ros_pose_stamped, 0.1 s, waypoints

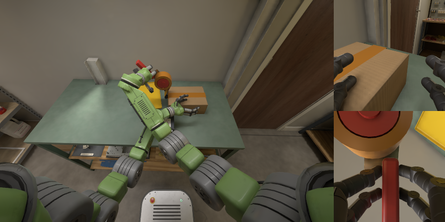R 727 103 1150, 89 -20 -41, -12 76 -64, 16, tips 18 -14 146, 18 17 146, -18 15 146, -18 -16 146. L 631 -159 988, 51 -85 -13, -86 -51 -2, 100, tips 18 58 146, 18 -58 147, -18 -57 147, -18 57 147. Base. Head 0 52. Camera 107 1 1583, 61 0 -79, 0 -100 0
right_pose: {position: {x: 0.7265, y: 0.1028, z: 1.1497}, orientation: {x: -0.229, y: 0.807, z: -0.260, w: 0.478}}
right_gripper: {position: 0.0155}
right_thumb: {thumb_x: 0.0185, thumb_y: -0.0141, thumb_z: 0.1457}
right_index: {index_x: 0.0184, index_y: 0.0174, index_z: 0.1463}
right_middle: {middle_x: -0.0184, middle_y: 0.0152, middle_z: 0.1457}
right_ring: {ring_x: -0.0184, ring_y: -0.0165, ring_z: 0.1456}
left_pose: {position: {x: 0.6308, y: -0.1588, z: 0.9878}, orientation: {x: 0.648, y: -0.379, z: 0.578, w: 0.320}}
left_gripper: {position: 0.0996}
left_thumb: {thumb_x: 0.0184, thumb_y: 0.0578, thumb_z: 0.1464}
left_index: {index_x: 0.0184, index_y: -0.0578, index_z: 0.1465}
left_middle: {middle_x: -0.0184, middle_y: -0.0575, middle_z: 0.1468}
left_ring: {ring_x: -0.0184, ring_y: 0.0575, ring_z: 0.1469}
base: {forward: 0.0000, left: 0.0000, turn_left: 0.000}
head: {pan: -0.001, tilt: 0.908}

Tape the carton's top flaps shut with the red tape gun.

right_pose: {position: {x: 0.7262, y: 0.1254, z: 1.1437}, orientation: {x: -0.250, y: 0.795, z: -0.290, w: 0.471}}
right_gripper: {position: 0.0014}
right_thumb: {thumb_x: 0.0184, thumb_y: 0.0106, thumb_z: 0.1326}
right_index: {index_x: 0.0184, index_y: -0.0168, index_z: 0.1284}
right_middle: {middle_x: -0.0184, middle_y: -0.0175, middle_z: 0.1276}
right_ring: {ring_x: -0.0184, ring_y: 0.0137, ring_z: 0.1299}
left_pose: {position: {x: 0.6295, y: -0.1580, z: 0.9753}, orientation: {x: 0.655, y: -0.377, z: 0.569, w: 0.324}}
left_gripper: {position: 0.0999}
left_thumb: {thumb_x: 0.0184, thumb_y: 0.0579, thumb_z: 0.1463}
left_index: {index_x: 0.0184, index_y: -0.0581, index_z: 0.1464}
left_middle: {middle_x: -0.0184, middle_y: -0.0581, middle_z: 0.1468}
left_ring: {ring_x: -0.0184, ring_y: 0.0578, ring_z: 0.1475}
base: {forward: -0.0003, left: -0.0001, turn_left: -0.001}
head: {pan: -0.004, tilt: 0.907}
